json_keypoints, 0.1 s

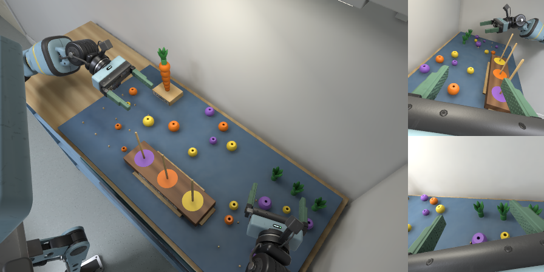R 740 -221 131, 69 66 -30, 69 -72 0, 110. L 541 209 173, 46 -84 -28, -88 -48 0, 90. Base. Camera 449 -342 774, 27 47 -84, 88 -47 3
{"right": {"points": [658.1, -300.3, 167.6, 695.3, -174.2, 130.9, 785.6, -267.8, 131.2]}, "left": {"points": [486.3, 310.6, 206.8, 492.6, 183.0, 173.3, 589.6, 235.5, 173.2]}, "base": [0.0, 0.0, 0.000]}

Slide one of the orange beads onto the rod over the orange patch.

{"right": {"points": [658.0, -300.5, 167.2, 695.2, -174.4, 130.6, 785.4, -267.9, 130.8]}, "left": {"points": [460.3, 288.0, 218.8, 482.3, 175.0, 170.1, 543.7, 209.0, 169.5]}, "base": [0.0, -0.2, 0.000]}
